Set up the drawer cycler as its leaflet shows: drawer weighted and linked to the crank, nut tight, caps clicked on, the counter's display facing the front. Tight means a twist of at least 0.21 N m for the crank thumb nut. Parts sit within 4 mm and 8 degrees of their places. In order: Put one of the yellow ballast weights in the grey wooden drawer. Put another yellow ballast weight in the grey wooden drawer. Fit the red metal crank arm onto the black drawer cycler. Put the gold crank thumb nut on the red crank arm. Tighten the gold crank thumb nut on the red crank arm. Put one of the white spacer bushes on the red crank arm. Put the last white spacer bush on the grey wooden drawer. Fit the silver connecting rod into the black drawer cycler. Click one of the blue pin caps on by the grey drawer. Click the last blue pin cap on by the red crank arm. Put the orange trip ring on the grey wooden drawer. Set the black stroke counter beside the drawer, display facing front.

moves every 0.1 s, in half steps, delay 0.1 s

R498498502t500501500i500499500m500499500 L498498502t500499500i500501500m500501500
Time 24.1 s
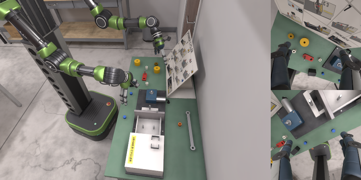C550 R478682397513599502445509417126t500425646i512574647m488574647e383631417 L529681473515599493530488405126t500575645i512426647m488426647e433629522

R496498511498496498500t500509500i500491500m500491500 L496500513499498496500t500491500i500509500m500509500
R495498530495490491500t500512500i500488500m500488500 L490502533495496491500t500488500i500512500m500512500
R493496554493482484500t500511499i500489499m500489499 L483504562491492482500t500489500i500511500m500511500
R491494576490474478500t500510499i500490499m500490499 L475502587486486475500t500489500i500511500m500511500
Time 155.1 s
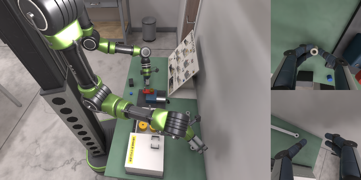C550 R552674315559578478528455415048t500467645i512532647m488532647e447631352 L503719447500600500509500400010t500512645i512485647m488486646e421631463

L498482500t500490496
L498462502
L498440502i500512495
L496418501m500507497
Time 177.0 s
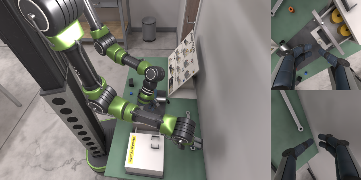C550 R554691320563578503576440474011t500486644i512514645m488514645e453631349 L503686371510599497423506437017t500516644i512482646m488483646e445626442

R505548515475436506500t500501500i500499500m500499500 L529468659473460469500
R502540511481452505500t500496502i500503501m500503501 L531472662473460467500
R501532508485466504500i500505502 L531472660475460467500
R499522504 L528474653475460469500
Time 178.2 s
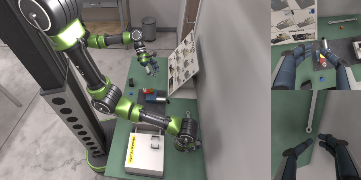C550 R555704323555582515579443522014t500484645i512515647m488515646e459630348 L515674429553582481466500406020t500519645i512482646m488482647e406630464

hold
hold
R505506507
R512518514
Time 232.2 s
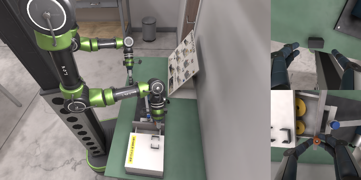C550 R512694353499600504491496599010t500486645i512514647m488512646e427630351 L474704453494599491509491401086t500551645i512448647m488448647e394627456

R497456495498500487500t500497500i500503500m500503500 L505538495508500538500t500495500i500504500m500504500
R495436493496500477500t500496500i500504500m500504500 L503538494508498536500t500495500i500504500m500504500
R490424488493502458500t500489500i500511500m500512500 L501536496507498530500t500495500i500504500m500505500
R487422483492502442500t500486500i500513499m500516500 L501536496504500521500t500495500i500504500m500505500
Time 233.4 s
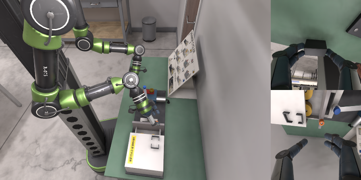C550 R511674349547588497493507600045t500469645i512531647m488530646e402621341 L474715452466594497511500401054t500534645i512463647m488463647e412631462

Lt500499500i500501500m500501500
Lt500489498i500507499m500507499
Lt500479494i500514497m500514497
Lt500474491i500520495m500520495
Lt500476492
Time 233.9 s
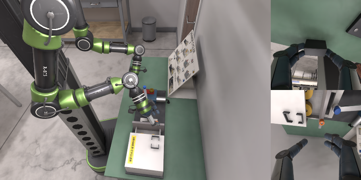C550 R511674349548588497493507600045t500469645i512531647m488530646e401621341 L474715452466594497511500401051t500532645i512464647m488464647e412631462

Lt500476493i500521495m500522495
hold
hold
R500500500
R500502500
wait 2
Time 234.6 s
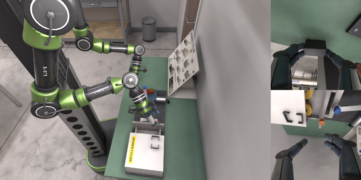C550 R511674349548588497493507600045t500469645i512531647m488530646e401621341 L474715452466594497511500401050t500531645i512464647m488464647e412631462

hold
R510486488498502500500 L501484496
R525470474 L502466486
R542450455496504499500 L509450463500502500500
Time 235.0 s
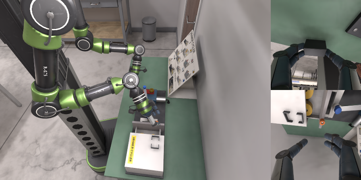C550 R512673348548588496494508600045t500469645i512531647m488530646e402621341 L474714452466594497511500401050t500531645i512464647m488464647e412631462

R554436436496504497500 L515440438500504500500
R563424416492506497500 L524436407498506500500
R565416398490508496500 L531432382498508500500
R559412382487508496500 L536430362498508500500
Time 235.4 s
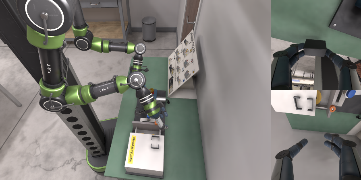C550 R521663338548587493496510599045t500469645i512531647m488530646e406624350 L477705441466594498508501400050t500531645i512464647m488464647e411631463

R547410370484510497500 L540428353498508500500
R534414362482510497500 L541426349498508500500
R521416357480510499500 L539426346498508500500
R505420355478510498500 L539426346498508500500
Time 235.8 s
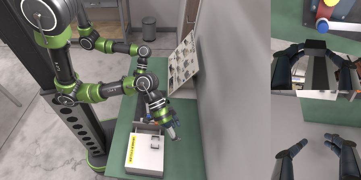C550 R529649317549586485501517598045t500469645i512531647m488530646e418628358 L484694419466594500503501400050t500531645i512464647m488464647e419631464

R493422355476512500500 L539426346498508502500
R479424354475512502500 L539426346498506502500
R466426358473514503500 L539426346498506500500
R457430365475514504500 L539426346498508500500
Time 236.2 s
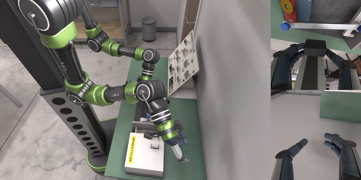C550 R528637293548583472506529595045t500469645i512531647m488530646e430630360 L490683394466594501499501400050t500531645i512464647m488464647e433630457

R453436374475514504500 L539426348498508500500
R454444392479512504500 L538426350498508500500
R458454414481510505500 L538424350498508500500
R468464438485508504500 L538424350498508500500
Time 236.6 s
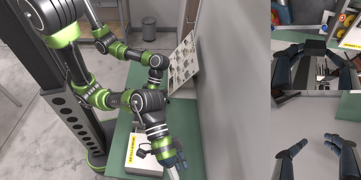C550 R521627273543580458512541591045t500469645i512531647m488530646e438631358 L497671370466594503494501400050t500531645i512464647m488464647e448625442

R475476457489506502500 L538424352498508500500
R484484475 L535428358498508498500
L533432368498508498500
L528440385
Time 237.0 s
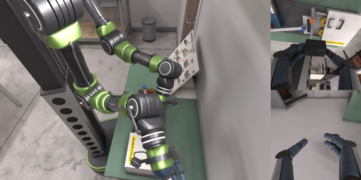C550 R518623265541578453514546588045t500469645i512531647m488530646e440631356 L504660346466594504490500401050t500531645i512464647m488464647e462613424

L523450404498504500500
L516462430498504500500
R497498504 L511472451
L504482474
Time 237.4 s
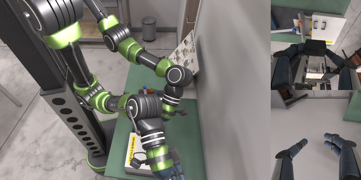C550 R518623265541578452514546588045t500469645i512531647m488530646e441631356 L508653330466594505487500401050t500531645i512464647m488464647e470599410

hold
hold
hold
hold
hold
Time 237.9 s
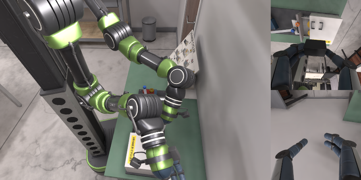C550 R518623265541578452514546588045t500469645i512531647m488530646e440631356 L508651328466594504486500401050t500531645i512464647m488464647e472595407

L498498502
R497496504
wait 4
R496502501 L498502502
R496512501e500514498 L498510502e500510498
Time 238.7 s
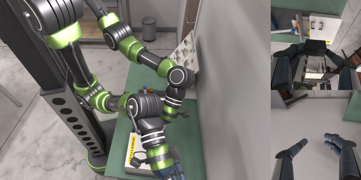C550 R518623265541578452514546588045t500469645i512531647m488530646e441631356 L508651328466594504486500401050t500531645i512464647m488464647e472595407

R496526501e502528498 L498526502e500526498
R498542502e502544498 L495542503e500544498
R498556502e498552502 L495558503e500550498
R498564502e495554503 L498564502e500552498
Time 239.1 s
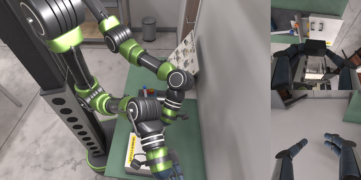C550 R518628265541578452514546588045t500469645i512531647m488530646e440635356 L508656328466594504486500401050t500531645i512464647m488464647e472598407

R497564504e497556504 L498562502e502552498
R497558504e500556500 L498558502e502552498
R498554502e502556498 L498554502e500554498
R498552502e502556498 L498552502e500554498
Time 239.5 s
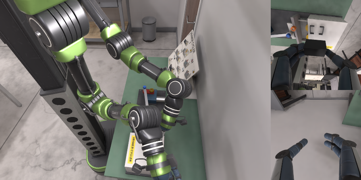C550 R518638265541578452514546588045t500469645i512531647m488530646e440644357 L508666328466594504486500401050t500531645i512464647m488464647e472607407

R498554502e502556498 L498554502e500554498
R498554502e502556498 L498556502e500554498
R498554502e502556498 L498554502e500554498
R498552502e502556498 L497554504e500554498
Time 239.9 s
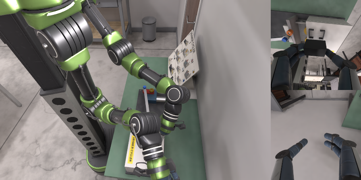C550 R518648265541578452514546588045t500469645i512531647m488530646e440653356 L508676328466594504486500401050t500531645i512464647m488464647e472616407

R498550502e502556498 L497550504e500554498
R498542502e505556495 L497544504e500554498
R498528502e507544493 L498528502e500542498
hold
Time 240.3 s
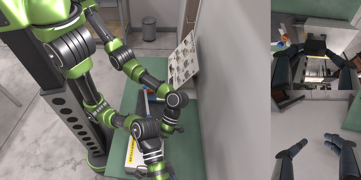C550 R518656265541578452514546588045t500469645i512531647m488530646e440662356 L508684328466594504486500401050t500531645i512464647m488464647e472625407

hold
hold
R495500503
hold
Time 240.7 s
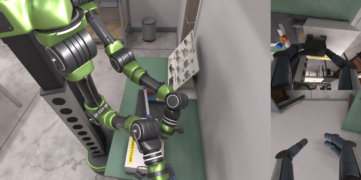C550 R518657265541578452514546588045t500469645i512531647m488530646e441665356 L508685328466594504486500401050t500531645i512464647m488464647e472628407

hold
L498500502
L496502501
L496506499502502500500
L496508499504502501500
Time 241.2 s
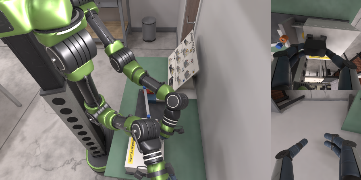C550 R518657265541578452514546588045t500469645i512531647m488530646e440665356 L508685328466594504486500401050t500531645i512464647m488464647e472628407

L496508497
L496510499
L498510500502500498500
L498512502
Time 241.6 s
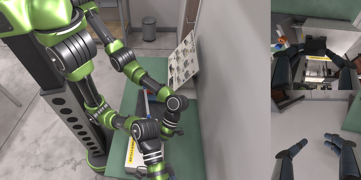C550 R518657265541578452514546588045t500469645i512531647m488530646e440665356 L508687327466594507485502401050t500531645i512464647m488464647e472626406

L498512502
L498514502
L498516502
L500518502
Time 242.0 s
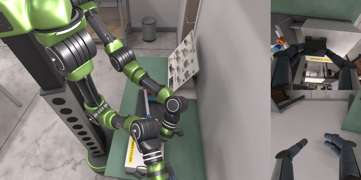C550 R517657266541578452514546588045t500469645i512531647m488530646e440665356 L508689327466594507485502401050t500531645i512464647m488464647e473625405

L500514502
hold
Lt500477494i500522495m500523494
hold
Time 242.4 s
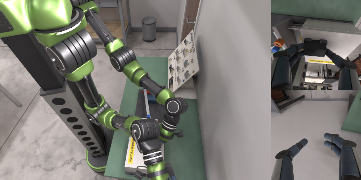C550 R518657265541578452514546588045t500469645i512531647m488530646e440665356 L508691327466594507485502401050t500531645i512464647m488464647e473625405

hold
hold
L498498502
hold
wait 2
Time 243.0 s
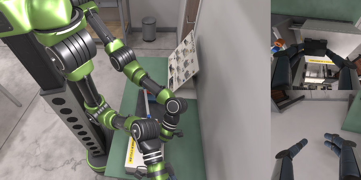C550 R518657265541578452514546588045t500469645i512531647m488530646e441665356 L508691327466594507485502401050t500532645i512465647m488465647e473625405

L498498502
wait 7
Lt500481495i500517496m500518496
L498500502t500493499i500507499m500507499
L498504502t500501500i500499500m500499500
Lt500502500i500498500m500498500
Lt500503500i500497500m500497500
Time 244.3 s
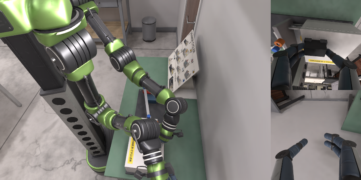C550 R518657265541578452514546588045t500469645i512531647m488530646e440665356 L508691327466594507485502401052t500533645i512464647m488464647e473625405

Lt500503500
Li500498500
R498498502 L497498504t500503500i500501500m500501500
L497496504i500501500m500501500
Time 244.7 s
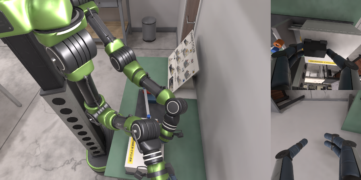C550 R518657265541578452514546588045t500469645i512531647m488530646e440665356 L508691327466594507485502401058t500536645i512461647m488461647e473625405

L497486504498500500500
L495474505t500501500
L492458511491498492500
L484446522487496483500
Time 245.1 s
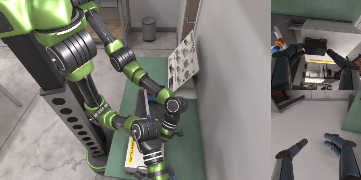C550 R518657265541578452514546588045t500469645i512531647m488530646e441665356 L508689327466594506485502401059t500538645i512462647m488462647e473626406

L476442532478494474500
L468444545472492465500
L460448554465490457500t500501501
L455450561460488450500
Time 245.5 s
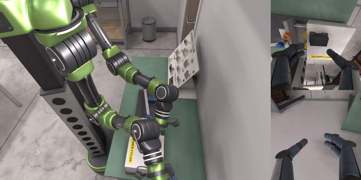C550 R518657265541578453514546588045t500469645i512531647m488530646e440665356 L505681332481598494488491401060t500538645i512462647m488462647e464640415

L451450569455488445500
L454452567455488445500
L457458561458490450500
L465466549466492462500
